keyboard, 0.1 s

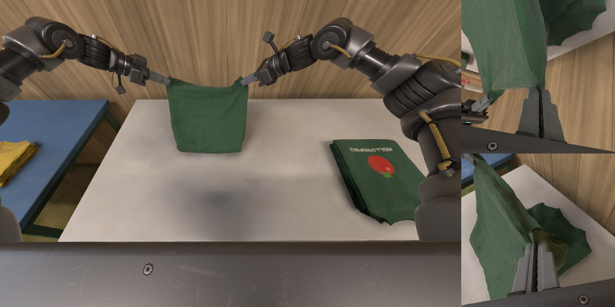R 55 324 563, -73 59 33, 41 0 91, 3. L -246 324 564, 73 59 33, -41 0 91, 2. Base. Head 0 55. Camera 581, 0 82 57, 100 0 0

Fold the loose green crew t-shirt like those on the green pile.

R> r8 s9 q2 z3 L> r8 s10 e2 x2
